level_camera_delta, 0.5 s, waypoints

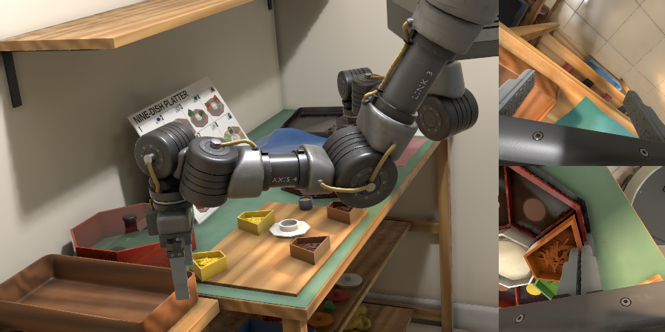R 213 631 1828, 0 100 0, 61 0 -79, 2. L -159 539 1118, 0 100 0, 2 0 -100, 110. Base. Camera 695, -3 31 95, 99 10 0

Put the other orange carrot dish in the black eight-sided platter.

R499506499500500500498 L500500500 B500500500
